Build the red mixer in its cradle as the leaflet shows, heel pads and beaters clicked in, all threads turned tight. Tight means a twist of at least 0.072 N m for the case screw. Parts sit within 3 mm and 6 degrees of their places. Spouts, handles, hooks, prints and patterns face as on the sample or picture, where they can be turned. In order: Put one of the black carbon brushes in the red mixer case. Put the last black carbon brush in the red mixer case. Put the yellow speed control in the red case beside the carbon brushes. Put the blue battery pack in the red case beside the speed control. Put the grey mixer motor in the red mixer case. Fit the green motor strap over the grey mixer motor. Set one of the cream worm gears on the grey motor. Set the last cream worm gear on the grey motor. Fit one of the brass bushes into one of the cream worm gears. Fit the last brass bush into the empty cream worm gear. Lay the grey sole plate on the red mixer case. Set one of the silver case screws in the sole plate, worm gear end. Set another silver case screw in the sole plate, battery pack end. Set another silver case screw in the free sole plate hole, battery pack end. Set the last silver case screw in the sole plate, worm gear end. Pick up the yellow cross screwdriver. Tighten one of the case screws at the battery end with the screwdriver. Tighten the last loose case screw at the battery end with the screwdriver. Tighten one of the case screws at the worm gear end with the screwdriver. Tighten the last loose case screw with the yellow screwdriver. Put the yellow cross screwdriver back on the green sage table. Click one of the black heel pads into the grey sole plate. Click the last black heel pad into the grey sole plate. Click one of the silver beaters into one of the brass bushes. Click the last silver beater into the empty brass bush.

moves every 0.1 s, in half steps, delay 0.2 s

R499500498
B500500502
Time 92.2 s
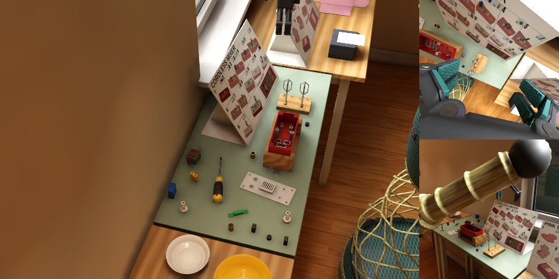C548 R555756622499600500515500599112e662696677

B500500508
B500500516
R499498498 B500500525
R499498496 B500500533
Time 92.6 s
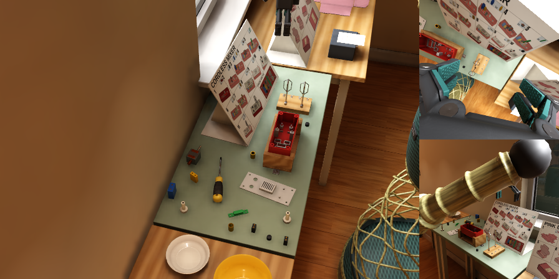C548 R552756619499600500512500599112e658696676

B500500541
R499500496 B500500548
R499500496 B500500554
B500500560
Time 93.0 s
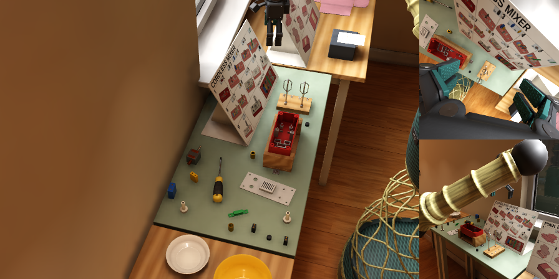C548 R542756604499600500502500600112e644696672

B500500566
B500500571
R501500496 B500500575
B500500578
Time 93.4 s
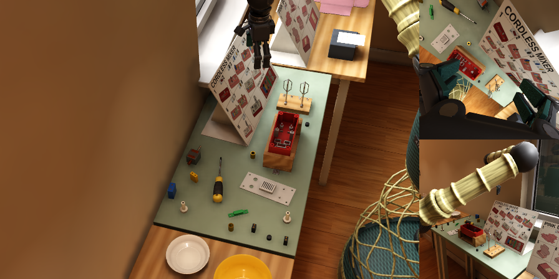C548 R527756573499600500484500599112e616696660

B500500581
R501498497 B500500583
B500500584
B500500584
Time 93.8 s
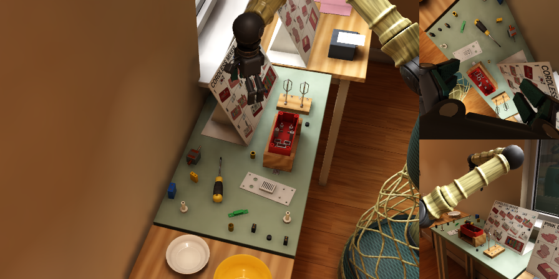C548 R516757531500600500461500592112e583696636

B500500583
B500500582
B500500579
B500500576
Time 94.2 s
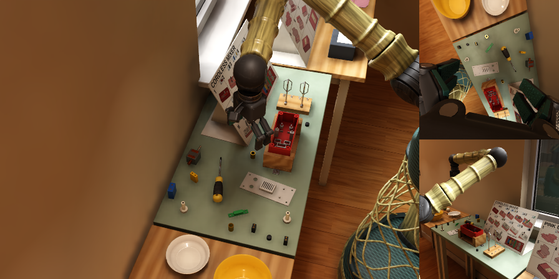C548 R516756485500600500439500580112e555695604

B500500572
B500500567
B500500562
R501498502 B500500556
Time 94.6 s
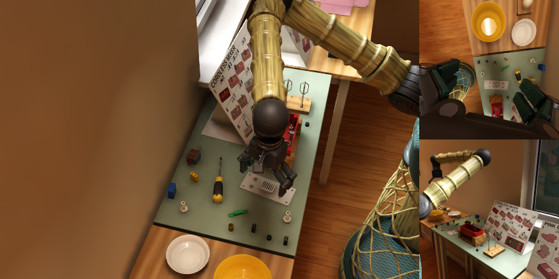C548 R526756445500600500423500564112e537695568

B500500549
B500500542
R501500502 B500500535
B500500527
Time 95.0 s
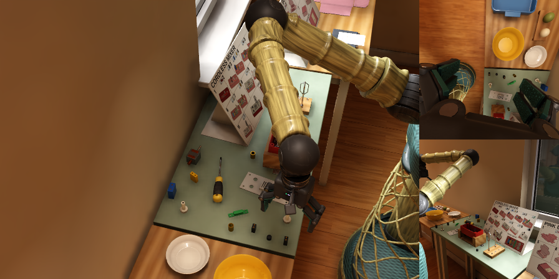C548 R539756418500600500414500551112e529696540

B500500519
R501498502 B500500510
R499498504 B502500503
B508500499
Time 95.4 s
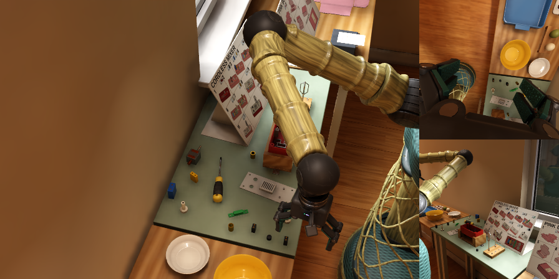C548 R546756407500600500410500544112e527696526

B518500498
B528500498
B538500498
B546500498
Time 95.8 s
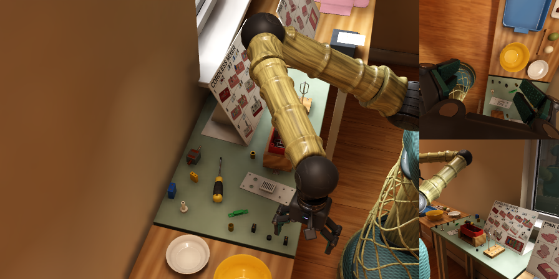C548 R542756401500600499410500544112e523696520

B553500497
B560500496
B565500496
B568500497
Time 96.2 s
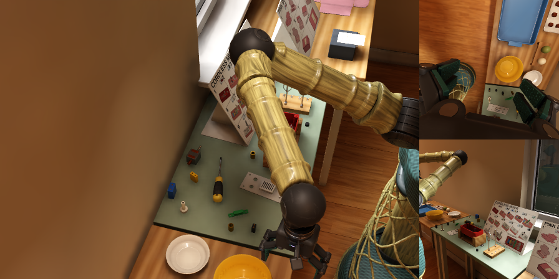C548 R533756385500600499411500545112e517696506

B569500497
B569500496
B567500496
B564500497
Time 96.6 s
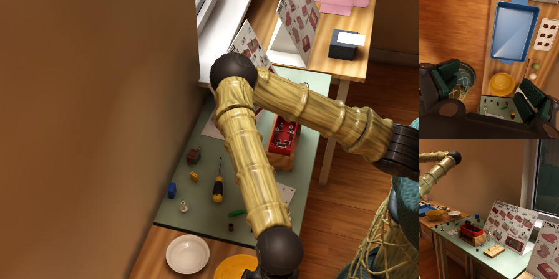C548 R518756357500600499411500546112e501696476

B559500497
B553500497
B545500498
B537500498
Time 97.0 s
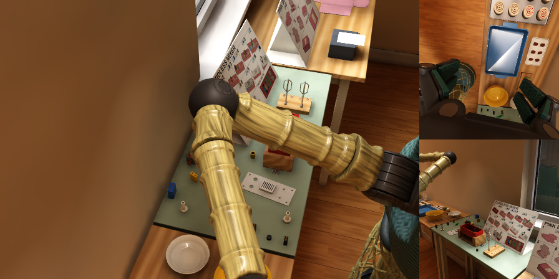C548 R506757338500600500412500547112e492696459

B528500498
B517500499
B507500500
B501500497
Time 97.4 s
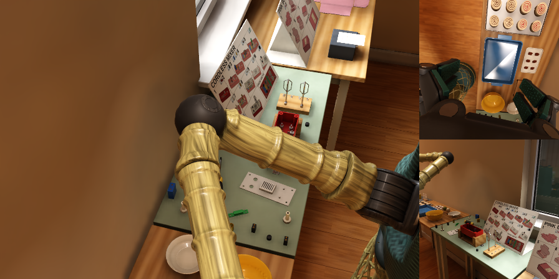C548 R499757325500600500412500547112e484696446

B500500491
B500500484
B499500477
B499500469
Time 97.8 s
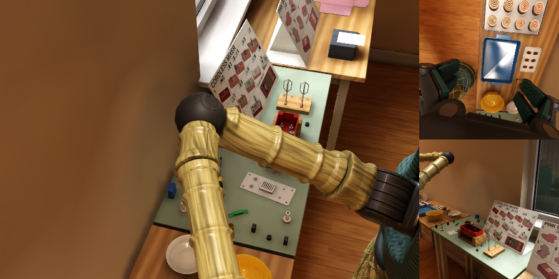C548 R497756328499600500413500549112e484696446

R501498504 B500500462
R501498502 B500500456
R500500500 B500500451
B500500445
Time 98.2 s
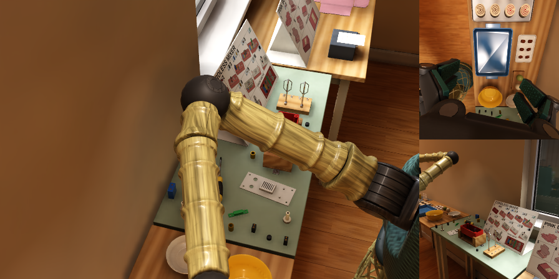C548 R488756344500600500418500557112e487696462

B500500439
R503498501 B500500434
B500500430
B500500426
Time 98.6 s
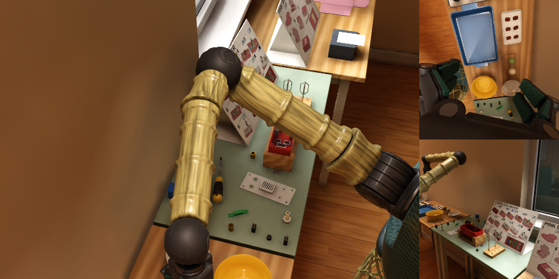C548 R477756374500600500429500570112e495696488

B500500422
R503498501 B500500420
B500500418
B500500416
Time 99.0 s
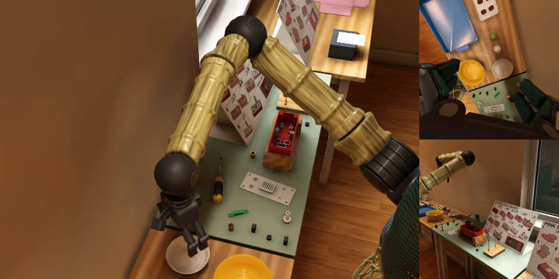C548 R471756415500600500447500585112e514696522

B500500415
B500500414
B500500415
B500500416
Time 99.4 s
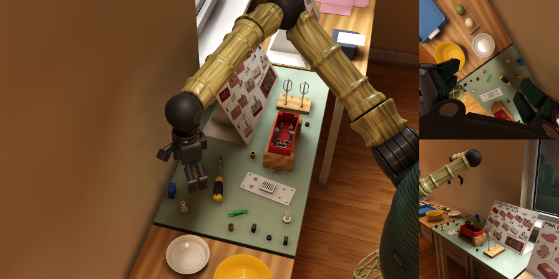C548 R476756461499600500469500595112e544696554

B500500417
B500500418
B500500421
B500500425
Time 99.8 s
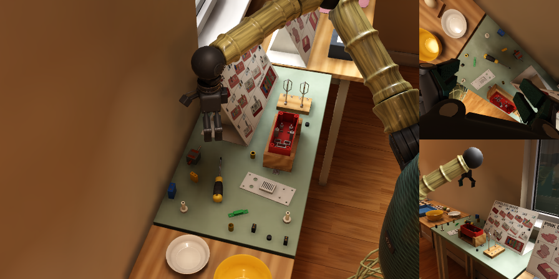C548 R491756504499600500494500600112e580696577

B500500428
B500500432
B501500437
B500500442
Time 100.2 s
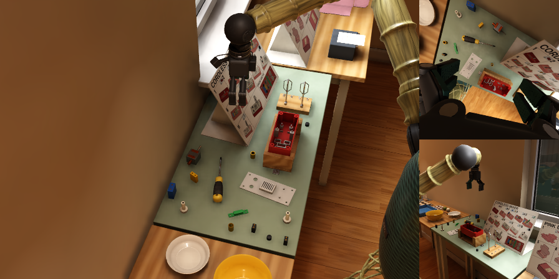C548 R514756539499600500517500599112e618696590

R497500497 B500500448
B500500454
B500500460
R497500497 B500500466
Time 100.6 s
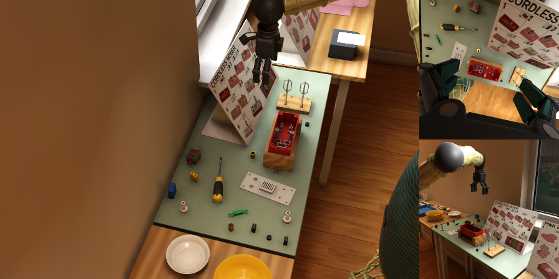C548 R535756560499600500533500594112e648696594

B500500473
B500500479
B500500487
R497498497 B500500494
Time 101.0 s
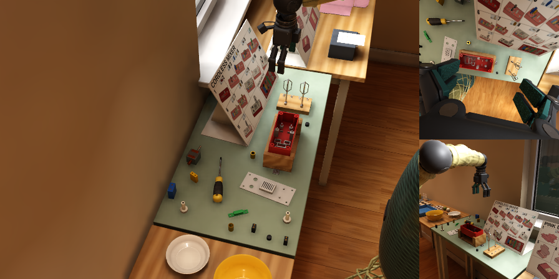C548 R550756572499600500542500591112e668696593

hold
hold
hold
hold
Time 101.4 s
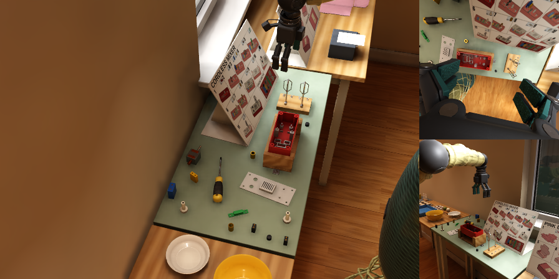C548 R551756573499600500543500590112e670696593

R499500477500494500500
R496500451500486500500
R495500426500478500500
R495500407500474500500e473482490
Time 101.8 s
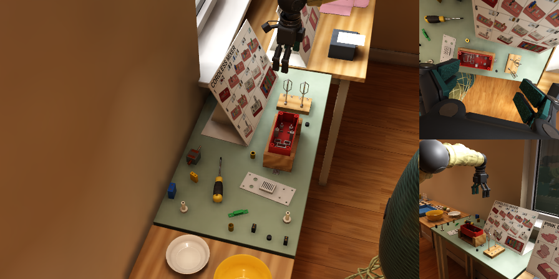C548 R551757568499600500539500592112e668694592

R493504395500470500500e467480490
R493510391500466500460e460476486
R493514391498466501460e454472482
R493516389497468499460e449474481
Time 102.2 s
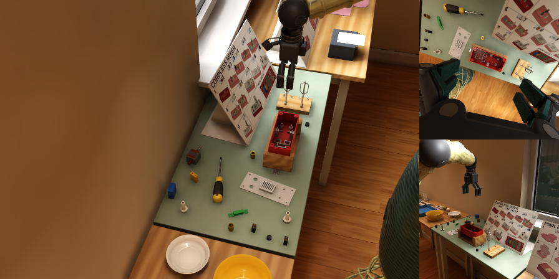C548 R550757550499600501521499598112e664691590

R493520389497468499460e443476481
R493526391498466501471e440476478
R492532393498466501500e436478477
R493536395498466501500e429482475
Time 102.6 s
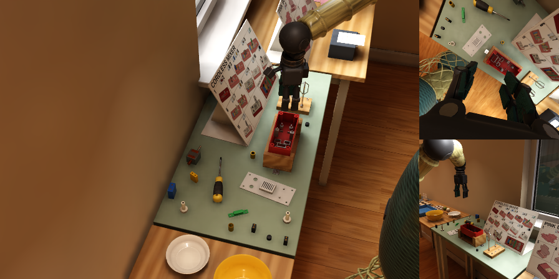C548 R548762523500600501493499600047e649683584

R493544397498466501500e424484473
R494550399498466501500e419488470
R493556401498466501500e412494468
R494560405498468501500e409498467
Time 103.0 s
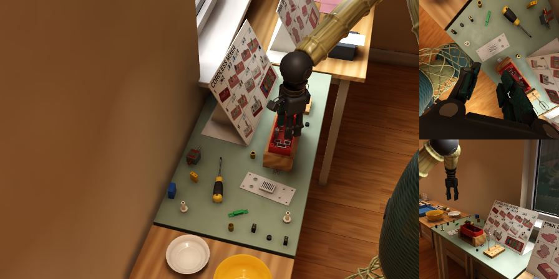C548 R548770504500600501471499596045e637680580

R494566411497468499500e406504464
R495570413498466501500e405510462
R495578420498466501500e403518460
R496582423498466501500e400524457
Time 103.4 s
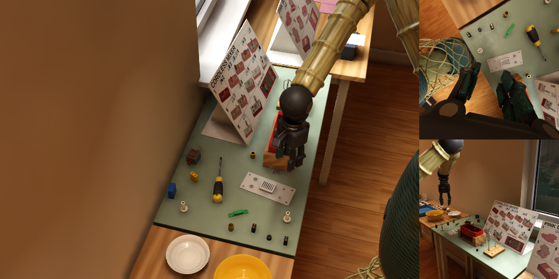C548 R546783484500600501449500586045e617678572

R496586430498466501500e401530457
R495590434498466501500e403536454
R497594440498466501500e405542454
R497596446500468500500e408548452
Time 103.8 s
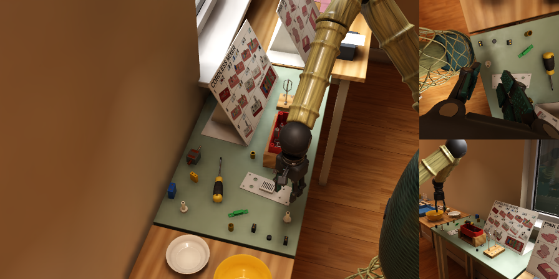C548 R545803467500600500427500568045e591684559

R498590454500470500500e419550457
R498582463498472501500e433546463
R498564473499478503500e448538471
R498548482499486503500e464530480
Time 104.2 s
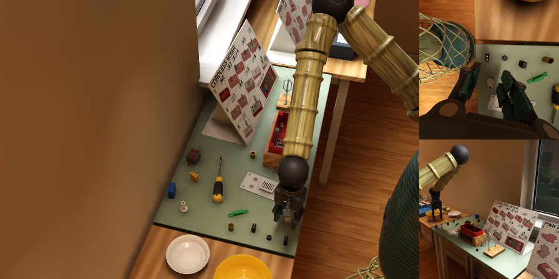C548 R545820458501600501414500552045e576692551

R499524490498492501500e484514489
R501508497500498500500e495506497
hold
hold
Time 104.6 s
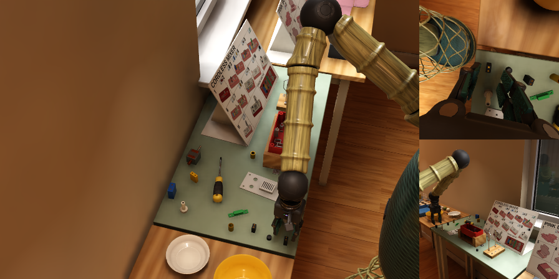C548 R545829454500600500410500543045e568698546

R500504500500494500480
R503510503500488500500
R503514503500482500500
R503518503500480500500
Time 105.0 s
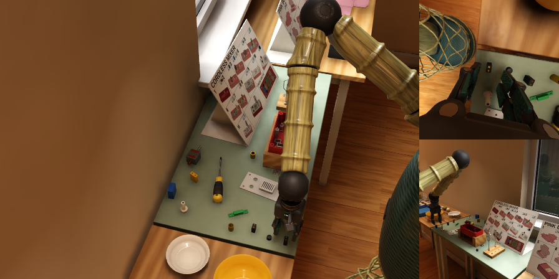C548 R545830454500600500409500541045e568699546

R503522501500484500500
R500524500500488500500e488522502
R500522500
R501518502
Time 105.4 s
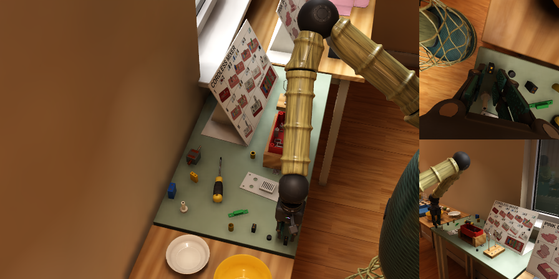C548 R545834455500600500404500529025e566701546

R500510500
R499504498500500500482
hold
hold
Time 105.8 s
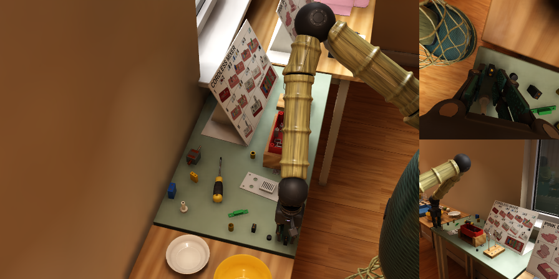C548 R545837455500600500404500527025e565704546

hold
R502496499
R501480502
R500460506500504500500
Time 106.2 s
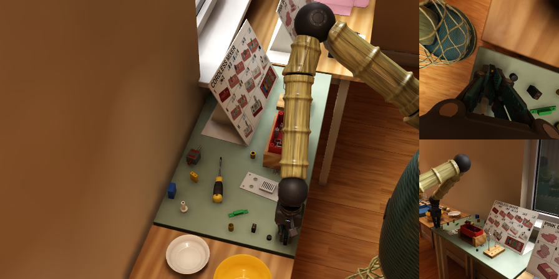C548 R545837455500600500404500527011e564704546

R502440518500516500500e543462528
R504430537500532500500e562458543
R505430561500542500500e580456556
R507438580500548500500e591462565
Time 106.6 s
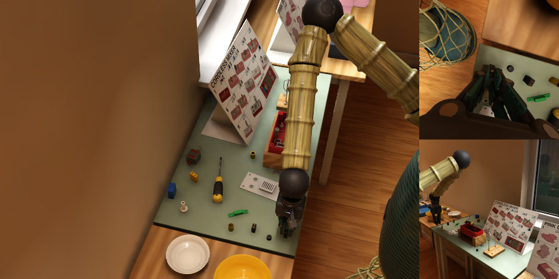C548 R546827458500600500406500535011e570699549

R507450590500550500500e596470567
R508460594501550497500e595480564
R507468599501550497500e593486560
R506474601502550499500e595490557
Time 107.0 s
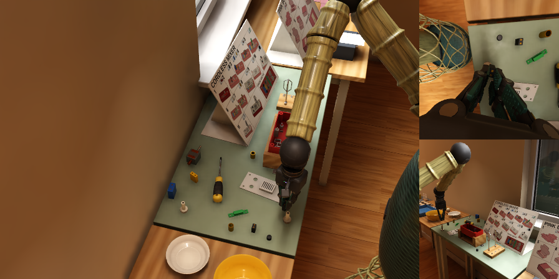C548 R547815475499600499425500566011e589691563

R509478602502550499500e593496553
R509482604502550499500e592500548
R507486605502550499500e588506543
R507492605502548499500e585510539
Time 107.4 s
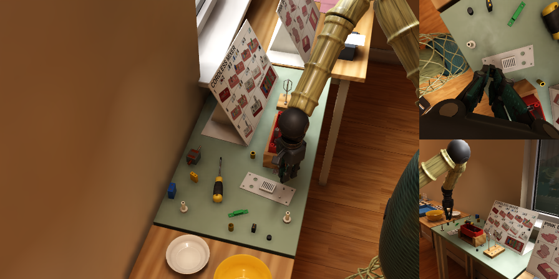C548 R549809497500600499454501589011e610689576

R507496605502548499500e581512534
R506496608504550499500e576514532
R508500607504550499500e570516527
R507506603502550499500e565518525
